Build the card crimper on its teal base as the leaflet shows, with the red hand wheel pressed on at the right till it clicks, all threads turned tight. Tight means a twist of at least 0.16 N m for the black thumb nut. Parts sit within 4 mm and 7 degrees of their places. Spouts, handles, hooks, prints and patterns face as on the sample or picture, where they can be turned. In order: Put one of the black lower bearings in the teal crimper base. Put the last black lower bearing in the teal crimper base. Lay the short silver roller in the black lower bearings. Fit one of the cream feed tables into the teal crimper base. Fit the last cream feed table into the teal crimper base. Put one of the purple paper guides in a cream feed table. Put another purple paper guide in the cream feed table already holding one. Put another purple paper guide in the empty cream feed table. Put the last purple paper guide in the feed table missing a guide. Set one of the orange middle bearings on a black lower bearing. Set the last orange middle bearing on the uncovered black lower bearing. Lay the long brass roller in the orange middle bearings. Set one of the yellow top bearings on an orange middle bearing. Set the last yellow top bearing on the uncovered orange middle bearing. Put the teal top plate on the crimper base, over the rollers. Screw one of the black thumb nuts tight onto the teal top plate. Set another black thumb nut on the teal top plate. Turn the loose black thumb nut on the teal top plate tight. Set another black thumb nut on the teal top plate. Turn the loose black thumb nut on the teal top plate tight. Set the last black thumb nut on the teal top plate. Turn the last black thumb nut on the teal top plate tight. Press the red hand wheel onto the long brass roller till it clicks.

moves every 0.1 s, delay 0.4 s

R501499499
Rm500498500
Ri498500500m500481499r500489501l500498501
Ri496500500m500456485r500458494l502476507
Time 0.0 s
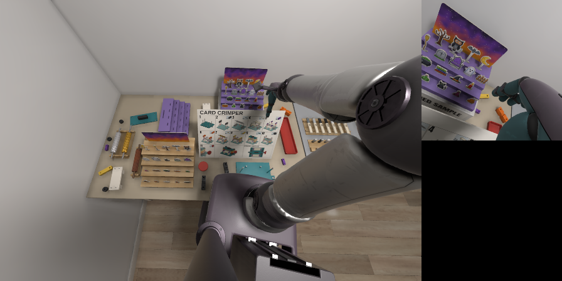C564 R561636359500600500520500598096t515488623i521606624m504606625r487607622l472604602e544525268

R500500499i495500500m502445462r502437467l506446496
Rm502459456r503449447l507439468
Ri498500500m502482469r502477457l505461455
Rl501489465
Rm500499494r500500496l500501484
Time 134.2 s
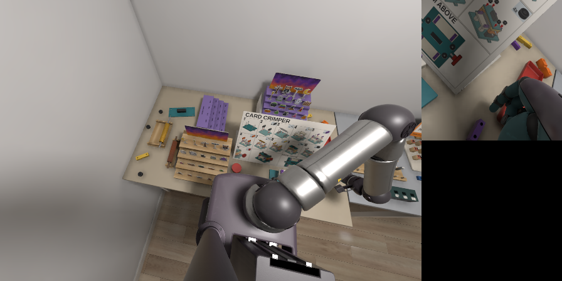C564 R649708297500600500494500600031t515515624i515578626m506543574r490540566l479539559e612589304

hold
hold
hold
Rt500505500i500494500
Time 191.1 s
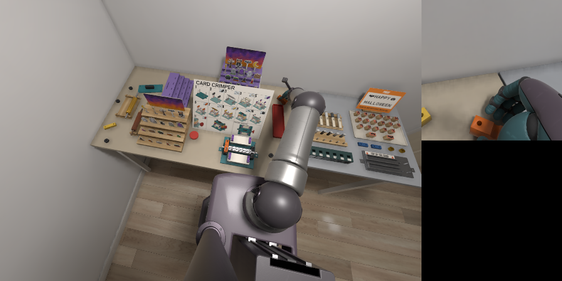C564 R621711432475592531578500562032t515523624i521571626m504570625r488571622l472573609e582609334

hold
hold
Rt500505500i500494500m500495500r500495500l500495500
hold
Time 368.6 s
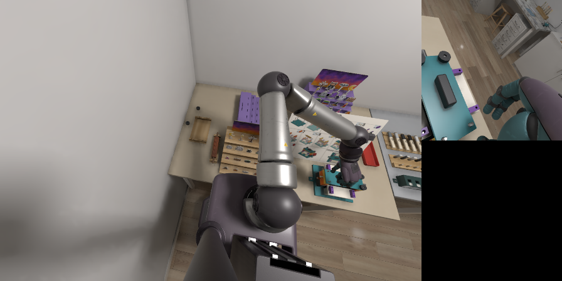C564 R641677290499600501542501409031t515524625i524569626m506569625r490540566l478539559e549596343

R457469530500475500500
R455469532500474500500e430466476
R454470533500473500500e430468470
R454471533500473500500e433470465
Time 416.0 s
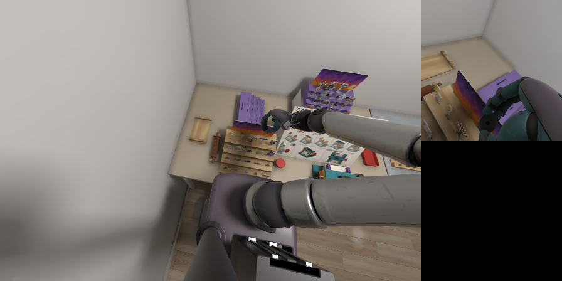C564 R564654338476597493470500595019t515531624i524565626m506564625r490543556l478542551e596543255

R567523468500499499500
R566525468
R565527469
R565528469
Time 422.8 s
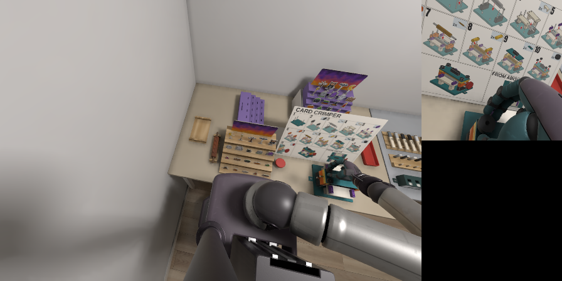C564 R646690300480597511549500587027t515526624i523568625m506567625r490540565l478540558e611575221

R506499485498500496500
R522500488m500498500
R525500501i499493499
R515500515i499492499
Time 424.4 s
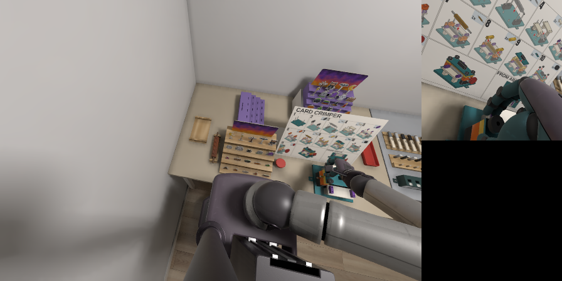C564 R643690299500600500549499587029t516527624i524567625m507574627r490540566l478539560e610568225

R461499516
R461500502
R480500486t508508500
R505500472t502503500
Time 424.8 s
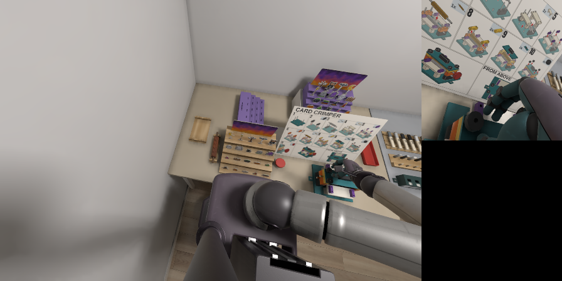C564 R650691301500600500549500587025t516527624i524567625m506566625r490540566l478539560e612570228

R527500473
R539500481
R534501497t499499500
R520500513m499495498
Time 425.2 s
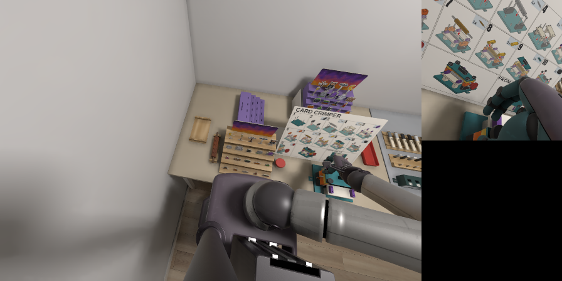C564 R640690303500600500549500587026t515526624i524567626m506567625r490540566l478539560e611568229

R493499526m500499500
R471499529
R461500516m500501500
R461500502t505503500
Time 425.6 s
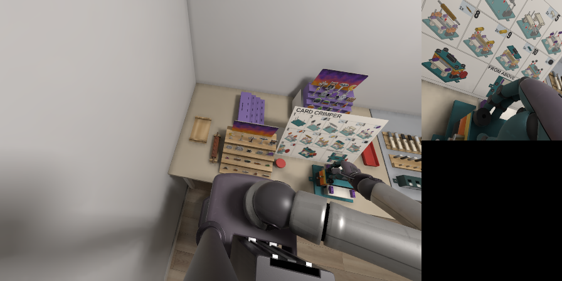C564 R649691297500600500549500587027t516527625i524570626m507568626r490540566l478539560e610570224

R481500485t509508500
R503500472t503504500
R512500474t500501500
hold
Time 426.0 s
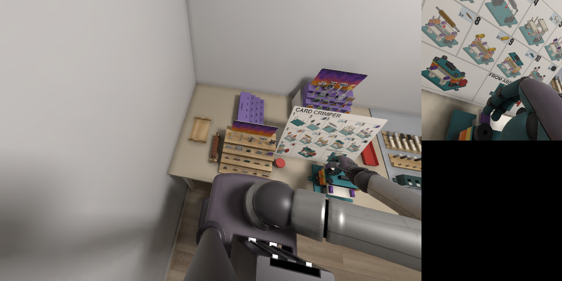C564 R645691304500600500549500587033t508519625i524567626m506567625r490540566l478539560e612568231

Rm499491499
Rm499488498
Rm499486497
R500501494i498495499m499484496
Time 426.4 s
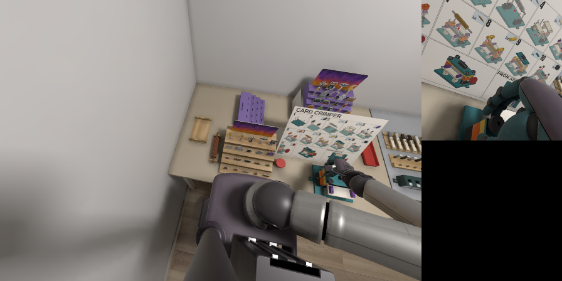C564 R642690299500600500549500587029t516527625i524567626m507575627r490540566l478539560e610568225

Ri498494499m499483496
Ri498492498m499482495
R505501493i498491498m499482494
R519501492i497490498m500482494
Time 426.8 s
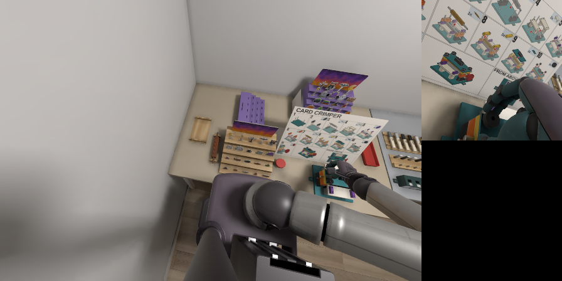C564 R643690297500600501548499587032t515527625i525572626m507576627r490540566l478539560e609569223

R526501496i497488497m500482493
R523500508i497486497
R507500520i498488497m500504502
R483499530i500497500m501511505
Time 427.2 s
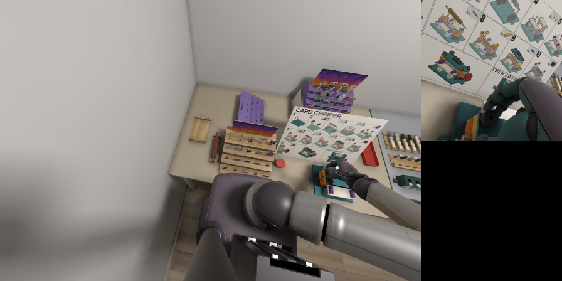C564 R644690297501600501549499587031t515527625i525573626m505572627r490540566l478539560e609569223

R466500525i501505502m501511505
R460500511i502507502m501507502
R468500495t508506499m500503500
R491500479t506507499
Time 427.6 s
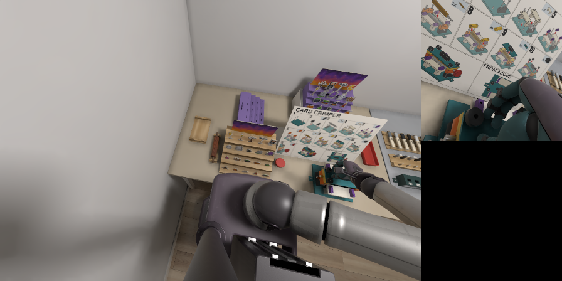C564 R651691299500600500549500587017t515527625i522561623m505556621r490540566l478539560e611570227

R515500471t501502500
R533500475
R538500487t499499500m499495499
R529500504m499492499
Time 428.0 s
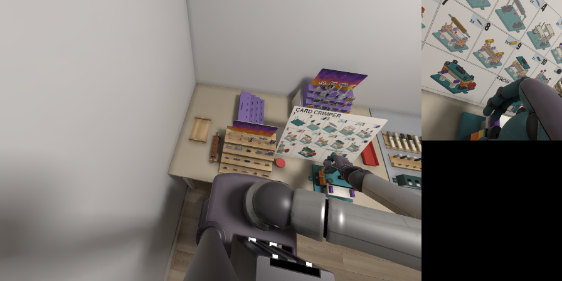C564 R641691304500600500549500587027t514525625i524567625m507567625r490540566l478539560e612568230

R509500519i498494499m500497500
R483499529m500499500
R466499525m500501500
R460499510i500501500e497493503
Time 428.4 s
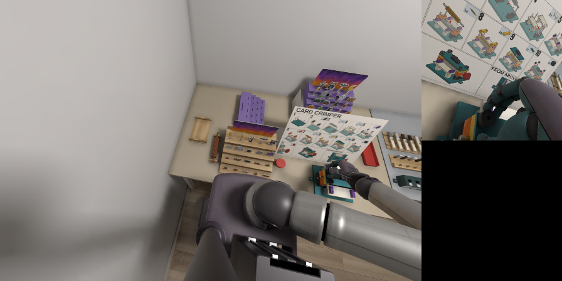C564 R647691297500600500549500587029t515527625i525572626m506569625r490540566l478539560e610570224

R468500495t508505500
R491500479t507507500
R515500471t501502500
R533500475
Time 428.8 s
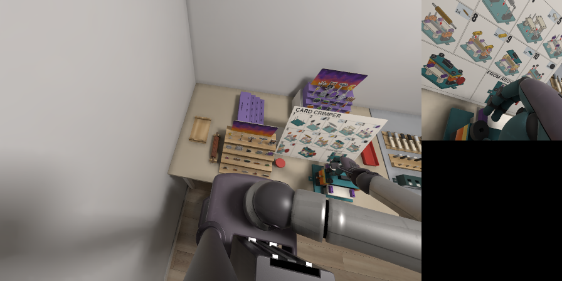C564 R647691303500600500549500587030t508521624i523567625m506566625r490540566l478539560e612569230

R538500487
R529500504i500497500m499492498
R509500519t499499500i499493499m500497499
R483499529i500498500m500499500
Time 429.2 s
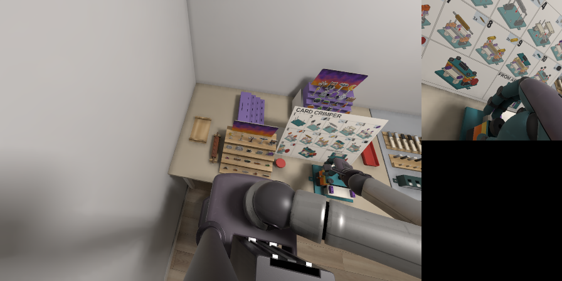C564 R641691300500600500549500587028t516527624i523568625m507572627r490540566l478539560e611569226

R466500525m500501500
R460499511
R467500495t508505500
R490500479t507507499
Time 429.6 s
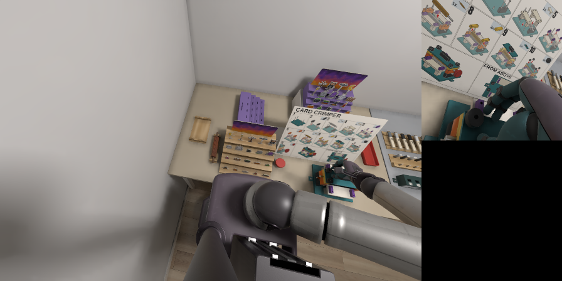C564 R650691299500600500549500587025t515527624i524567626m506566625r490540566l478539560e611570227

R515500471t502502500
R533500475t499500500
R539500487t499499500
R529500504m499492498
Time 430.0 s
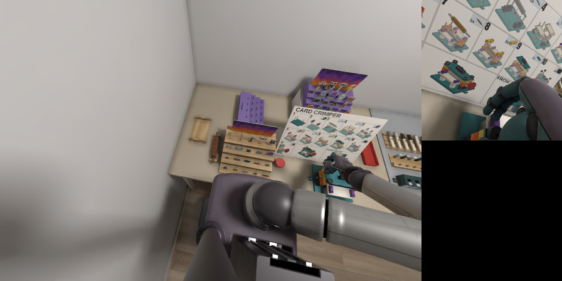C564 R641691304500600500549500587028t514525625i524567626m506567625r490540566l478539560e612568230

R509500519t499499500i498494498
R483499529i499498499m500499500
R466499525
R460499510m500501500
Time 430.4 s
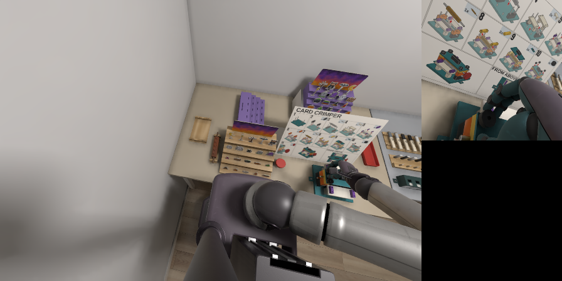C564 R647691297500600500549500587029t516527624i525572626m506569626r490540566l478539560e611570224

R468500495t508506500m500501500
R491500479t506507499
R515500471t501502500
R533500475
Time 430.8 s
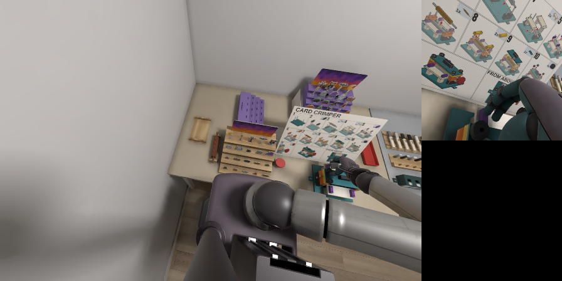C564 R647691303500600500549500587031t508521624i523567625m506567625r490540566l478539560e612569230

R539500487m500495499
R530500504i500498500m500492498
R509500519t499499500i499494499
R483499529i500498500m500499500
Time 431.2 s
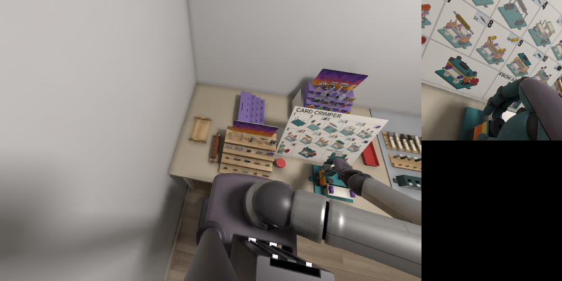C564 R641691300500600500549500587028t516527624i523567625m507572626r490540566l478539560e611569226

R466500525m500501501
R460499510
R468500495t508505500
R491499479t507507500
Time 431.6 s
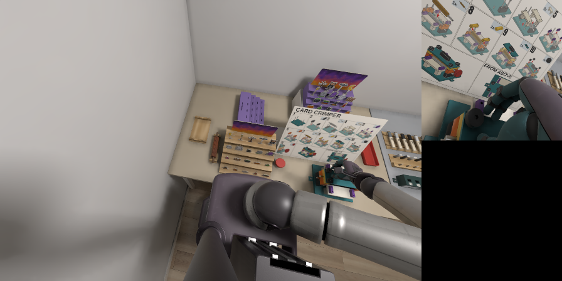C564 R650691299500600500549500587025t515527624i524568625m507567625r490540566l478539560e612570227

R515500471t502502500
R533500475t499500500
R538500487
R529501504m498492498
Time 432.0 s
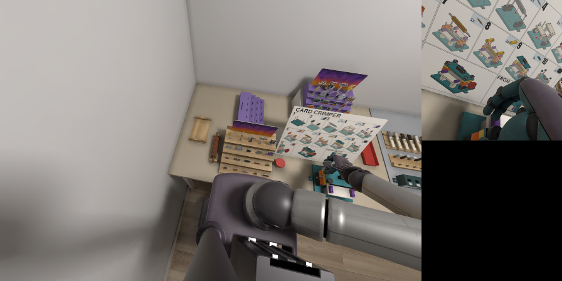C564 R641691304500600500549500587028t514525624i524567625m507567626r490540566l478539560e612568230

R509500518t499499500m499497499
R483500529m500499500
R466499525
R460499511m500501500
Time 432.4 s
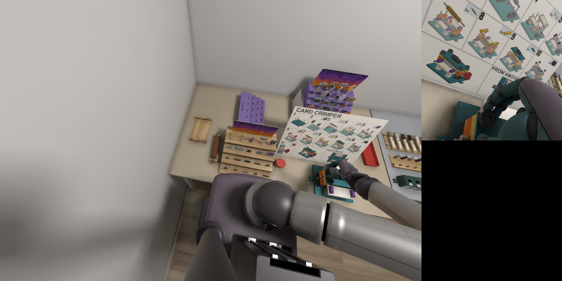C564 R647691297500600500549500587029t516527624i525572626m507569626r490540566l478539560e611570224

R468499495t508506500
R491500479
R515500471t501502500
R533500475
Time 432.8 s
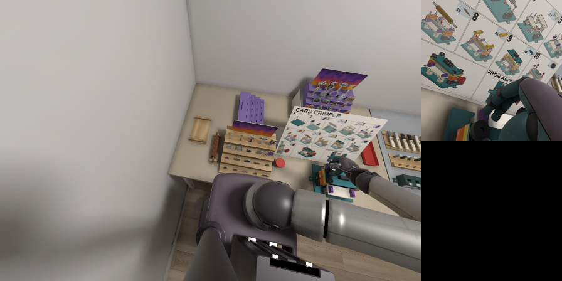C564 R647692303500600500549500587031t508521624i524567625m506567626r490540566l478539560e612569230

R539500486m500495499
R529500504m500492498
R510500518t499499500
R483500529m500499500
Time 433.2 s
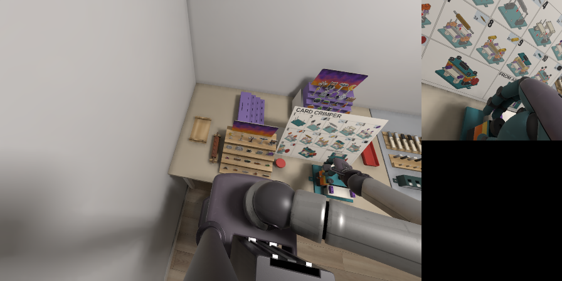C564 R641691300500600500549500587028t516527625i524567625m507572626r490540566l478539560e611569226

R466500525m500501500
R460499511
R468499495t508505500
R491499479t506506499
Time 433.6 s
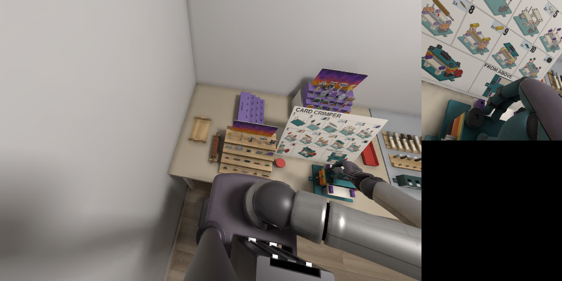C564 R650692299500600500549500587025t515527625i524567625m507567625r490540566l478539560e612571227

R509500476t501502500
R517500488
R517500500
R512500504t499505500i500495500m498497499
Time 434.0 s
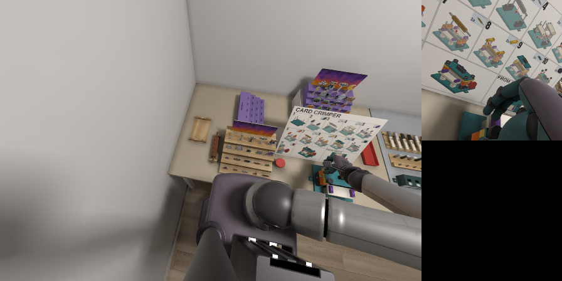C564 R641691304500600500549500587027t514525625i524567625m507567625r490540566l478539560e612568230

Ri500499500
Rt500505500
Rt500505498i499497499m500497499
Rt502517494i499490497m500490497r500500498l501501498
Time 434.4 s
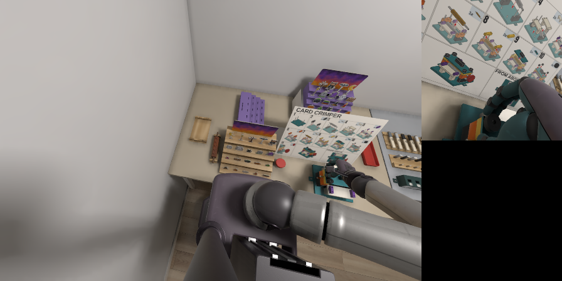C564 R644691299500600500549500587028t515527625i524567625m507572626r490540566l478539560e611569226

Rt503528488i498485495m500485495r500500497
Rt503531487i498484495m500487495l501500497
Rr500500497l501500497
Rt503530487r500500497
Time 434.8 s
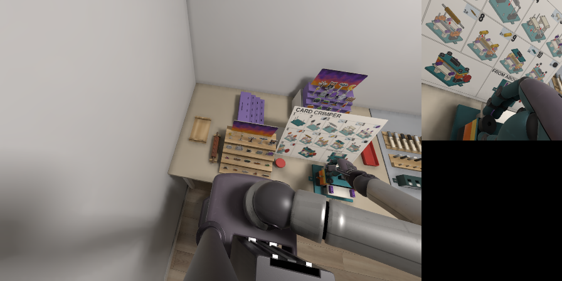C564 R645691300500600500549500587024t515529625i524565625m506570625r490540566l478539560e612569227

Rr500500497l500500498
Ri497484494r500500497l500500498
hold
Rr500501497l500501498
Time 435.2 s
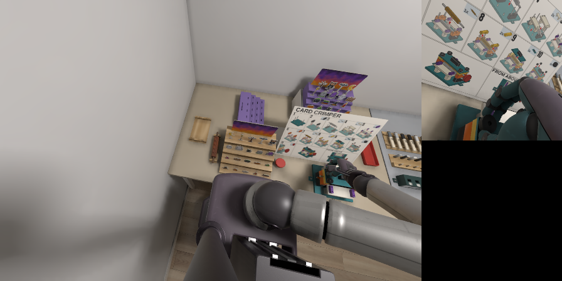C564 R645692300500600500549500587017t516532624i524563625m506564623r490540563l479539556e612569227

R500499502500505500500
R500499502500516500500e501492513
R500499502500527500500r499501499l500501499
R500499501500535500500
R500499501500538499500
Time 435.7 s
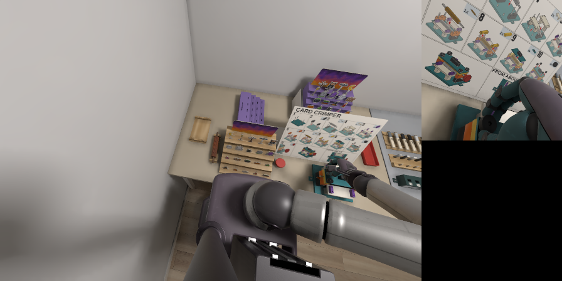C564 R645692300500600500549500587017t516532624i524563625m506564623r490540558l479540553e612569227

R501499500499539499500t507530487i498487495m499489496r500501499l500501499
R501499500499540499500
R501499499499540500500
R501499499499541500500t511530487m499487495r500501499e503495540
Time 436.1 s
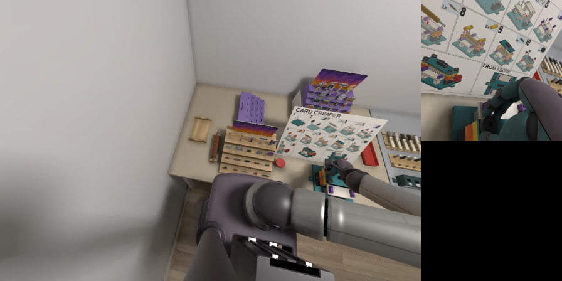C564 R645692301499600501574500568016t511532624i524561625m507565624r490541557l478541552e612566235

R502499499499541500500
R502499499499541499500t515529488i496489496
R502499498499541499500
R501499497499537499500t517529487e503504527
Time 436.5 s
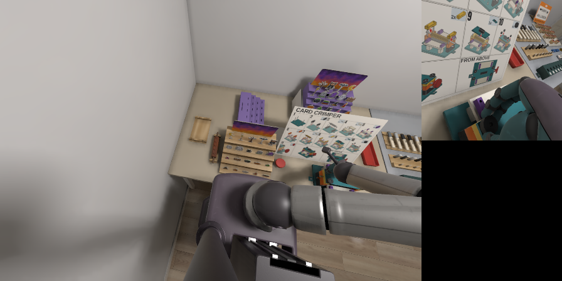C564 R645692301499600501593500537015t508533623i525560624m506565624r490542556l478542551e613563244

R501499497499530500500
R500500499500496500500t518530487m499487494
hold
Rt520530487
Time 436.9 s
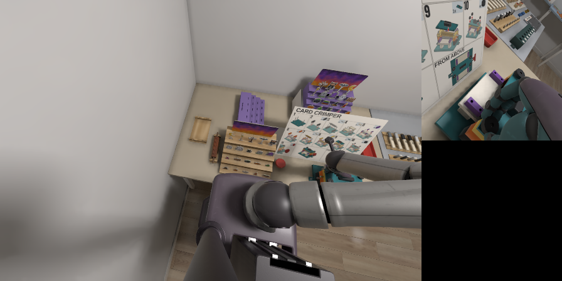C564 R645692301500600501600500497014t507533623i524559624m506565624r490543556l478542551e614563254

hold
hold
R500500500
hold
